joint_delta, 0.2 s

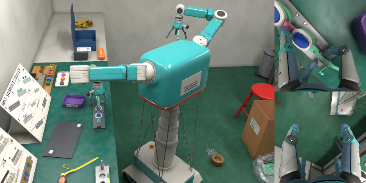R joints 116 104 -98 118 -66 94 169, 345 -421 254, -1 0 -100, 69 72 -1, 126, tips 0 -73 123, 72 0 123, 0 72 123, -72 0 123. L joints 72 91 -92 134 -97 71 115, 289 378 20, -11 8 -99, 56 83 0, 24, tips 0 19 111, 92 0 112, 0 -18 111, -97 0 108. Torso joints 389. Base. Camera -862 1168 1043, 59 -58 -55, -68 -73 4

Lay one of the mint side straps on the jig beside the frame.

L508513507508512506494498t500498500i507500493m500499500r500500500 B500500500
